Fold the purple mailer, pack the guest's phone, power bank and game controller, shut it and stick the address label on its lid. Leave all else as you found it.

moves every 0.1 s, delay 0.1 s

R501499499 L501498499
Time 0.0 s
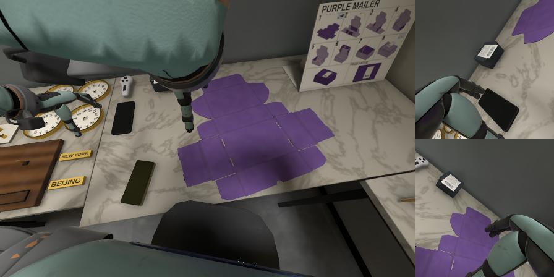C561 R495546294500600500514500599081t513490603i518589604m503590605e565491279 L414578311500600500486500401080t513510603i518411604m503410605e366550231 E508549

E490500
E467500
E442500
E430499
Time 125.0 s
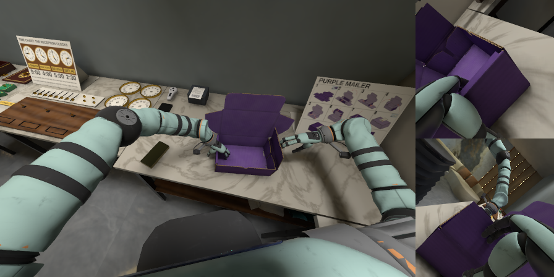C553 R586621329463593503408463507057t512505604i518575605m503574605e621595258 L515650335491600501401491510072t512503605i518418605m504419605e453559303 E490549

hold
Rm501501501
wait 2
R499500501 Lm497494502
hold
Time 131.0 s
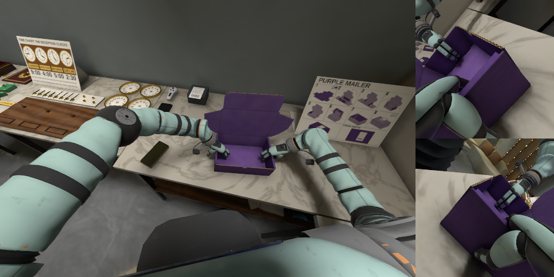C553 R575649331491600501401491508005t513537603i517553603m504555602e611605261 L514650336491600501401491509072t512503604i518418605m503419605e452559303 E490549

R495505500t502512495i500503501m500503501 Lm498487500
R495507500t501510496i500501500m500504501 Lm498487500
R495509501t501509497i500501500m500504501
R496510501t501508497i500501500
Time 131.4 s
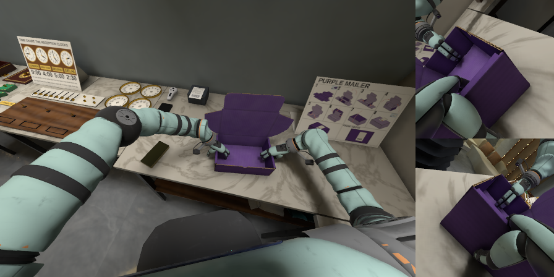C553 R575649332491600501401491508009t513535603i517555604m504559604e611605261 L514650336491600502401491509072t512503604i518418605m502419605e452559304 E490549

Rt501508497i500502500 Lt500501500
Rt501508497i500502500 Lm500487499
R497509500t501507498i500502501m500501501
Lm500487499
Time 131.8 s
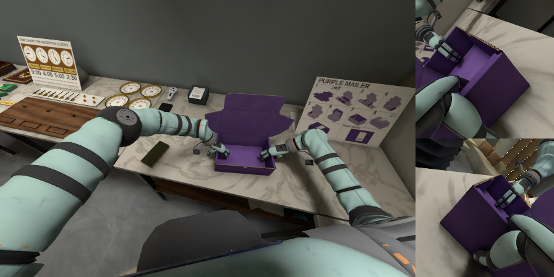C553 R576649332490600501401490508012t513534604i517558604m504560604e611606261 L514650336491600502401491509073t512504604i518418605m503418605e453559304 E490549

Ri500501500
R500500501500500500500 L500500501500500500500m500487500
hold
Rt501508498i500499500m500499500 Lm501496500
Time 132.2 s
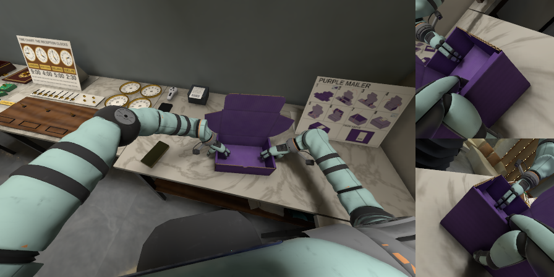C553 R576649331490599501401490508012t513535604i517558604m504561605e611605260 L514650336492600502401492509078t512504604i518418605m503408605e452559303 E490549

L499500499m500501500
Lm500503500
R498501500t500507497 Lt500499500i500501500m500498500
Lt501491501i500507501m500504501
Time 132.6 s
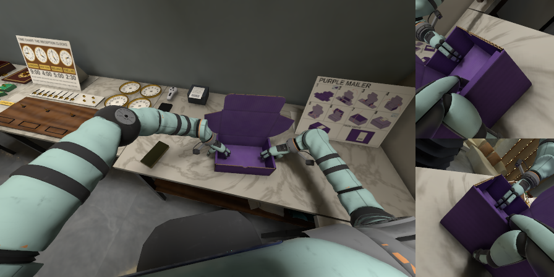C553 R576649331490600501401490508011t513535604i517557605m504560605e611605260 L514650336492600502401492509078t512504604i518418605m503408605e452559303 E490549

Lt501482501i500512501m500508501
Lt501478501i500514501m500511501
Lt500486500i500508500m500509501
Lt500490498i500510498m500515500
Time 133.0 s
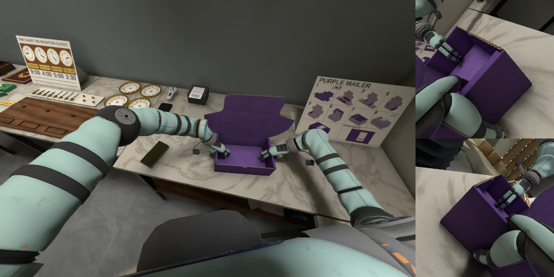C553 R576649331490600501401490508011t513535604i517557605m504560605e611605260 L514650336492600502401492509049t513484606i518432606m503413605e452559303 E490549

Lt500492497i500511498m500517500
Rt500507498 Lt500496498i500507499
Lt500500499
Lt500502501m500503500
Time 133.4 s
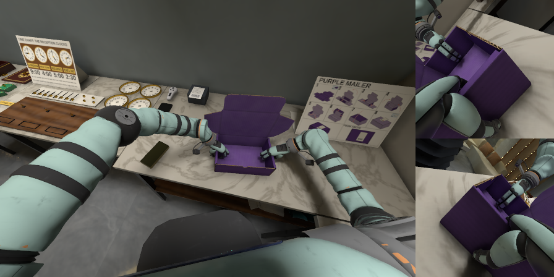C553 R576649331490600501401490508011t513535604i517557605m504560605e611605260 L514650336491600502401491509031t513478603i518441605m503429605e452559303 E490549

Lt500502501
Lt500502501
Li500499500
Lt500502500
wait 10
R497500499499500497500t500509497i500499500m500499500
R496500499499500495500t501511495i500497499m500498499 Lt500501500
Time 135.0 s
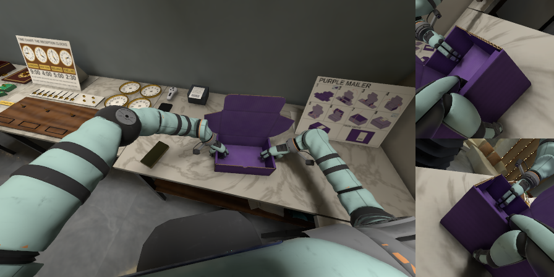C553 R576649331490600501401490508011t513535604i517557605m504560605e611605260 L514650336491600502401491509035t513483604i518440605m503430605e452559303 E490549

R496499499499500494500t500506497
R496496499499500494500t500495499i500498500m500497500
R496480499t500483501i500504501m500502501
R497461499t500487501i500501501m500498501 L499495498
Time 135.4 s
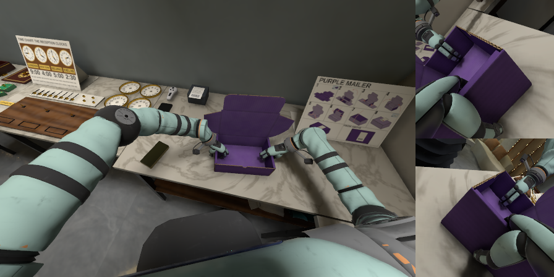C553 R575647330499600500400499508011t513533604i517555604m504557604e613602261 L514650335492600502401491509036t513484604i518440605m503431605e452559302 E490549

R499455498t500484501i500506501m500504501 L498477498
R500455498t500494500i500501500m500501500e514479508 L497457499t500507500i500491500
R500454499t500492500i500507500m500507500e513478509 L497448498500499500500t500513500i500485500m500494500
R499457499t500493500i500508500m500508500e513477509 L496446498t500518500i500481500m500489500
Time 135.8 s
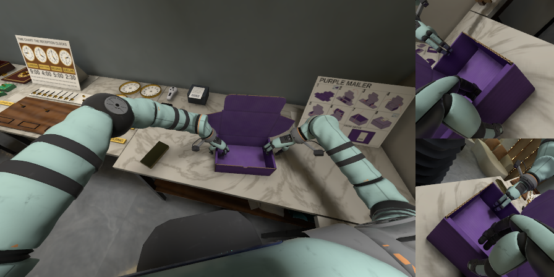C553 R575631330500600500400500508029t513518605i517560605m504560605e619595262 L514641335491600502401491509037t513485604i518438605m503431605e450549303 E490549

R499474499e507485506 L495446498t500514500i500486500m500488500
R499491499t500496500e501496503 L496451498t500509500
L498469499m500497500
L499489499
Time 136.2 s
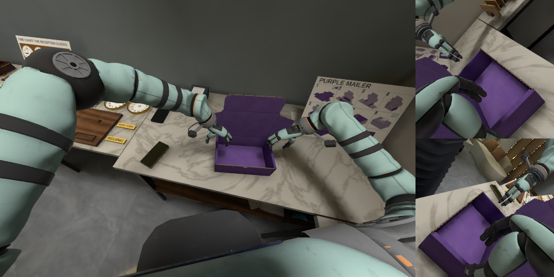C553 R575619330500600500400500508043t513512605i518567605m504567605e623589265 L512617335491600502401491508071t513503604i518419605m503418605e446529302 E490549

hold
hold
hold
R499498498
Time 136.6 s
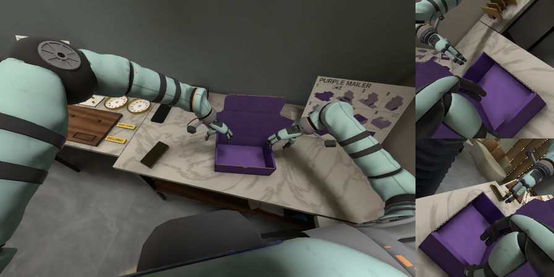C553 R575619330499600500400499508043t513511605i518567605m504568605e623589264 L512616335491600502401491508072t513504604i518419605m503418605e445529301 E490549

R499497497 L498499498500499500500
hold
hold
hold
L501480489
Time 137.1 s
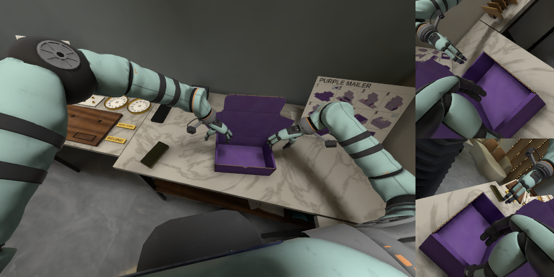C553 R575619330499600500400499508043t513511605i518567605m504568605e623588264 L512616335491600501401491507072t513504604i518419605m503418605e445528302 E490549

L502461480
L502455476
L502455475
L502455476
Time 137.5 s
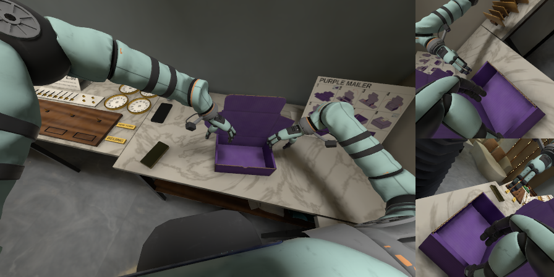C553 R575619330499600500400499508043t513511605i518567605m504568605e623588264 L513603328491600502401491507072t513504604i518419605m503418605e444516297 E490549

L502455477
L502455477
L502456477
L502455476
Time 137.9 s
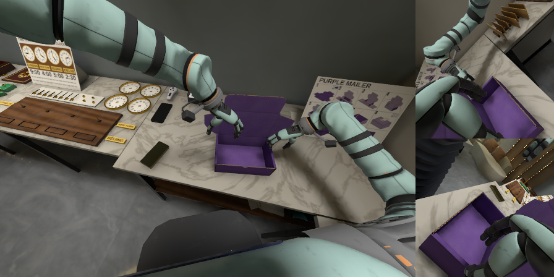C553 R575619330499600500400499508043t513511605i518567605m504568605e623588264 L514581317491600502401491507072t513504604i518419605m503418605e441497286 E490549

L502455476
L502455476
L502455476
L502455476
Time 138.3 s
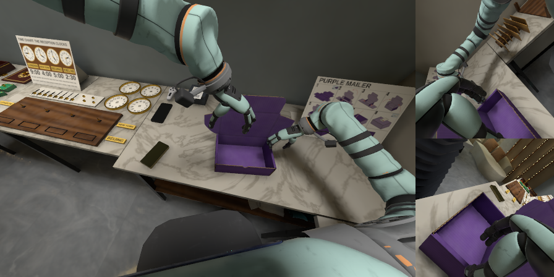C553 R575619330499600500400499508043t513511605i518567605m504568605e623588265 L516562307491600502401491507072t513504604i518419605m503418605e439485275 E490549

L502458478
L501474486
hold
L499498499
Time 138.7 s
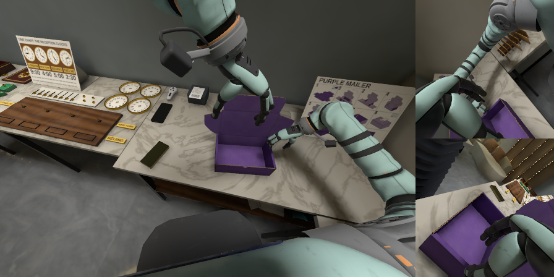C553 R575619330499600500400499508043t513511605i518567605m504568605e623588265 L516548301491600502401491507072t513504604i518419605m503418605e438480269 E490549

hold
B500500499
B501503492
B502507478
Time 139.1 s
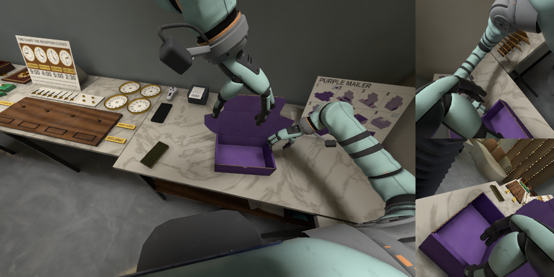C553 R575619330499600500400499508043t513511605i518567605m504568605e622588264 L516548300491600501401491507072t513504604i518419605m503418605e437480269 E490549

B504511462
B505515449
B506518440
B507519434
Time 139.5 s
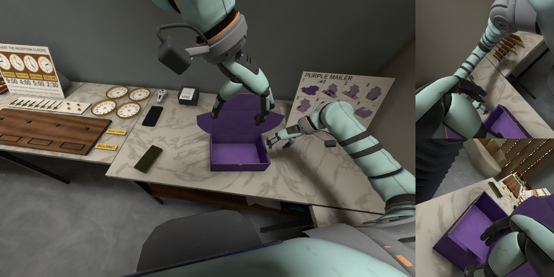C553 R574619330499600500400499508043t513511605i518567605m504568605e622588262 L516548300491600501401491507072t513504604i518419605m503418605e437480270 E490549

B508520432
B507519434
B506517440
B505514451
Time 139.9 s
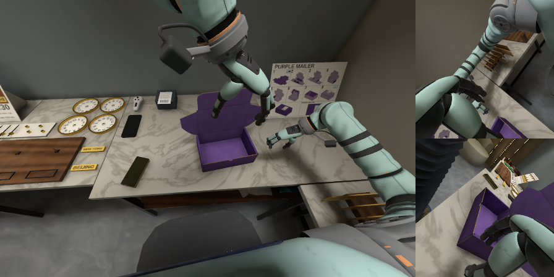C553 R575619330499600500400499508043t513511605i518567605m504568605e623588262 L517548301491600501401491507072t513504604i518419605m503418605e438480270 E490549

B503511465
B502506480
B501503490
B500504486
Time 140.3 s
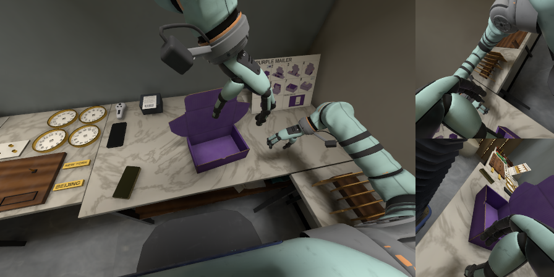C553 R575619330499600500400499508043t513511605i518567605m504568605e623588264 L517548300491600501401491507072t513504604i518419605m503418605e438480269 E490549

B499509472
B498514457
B498518445
B499520437
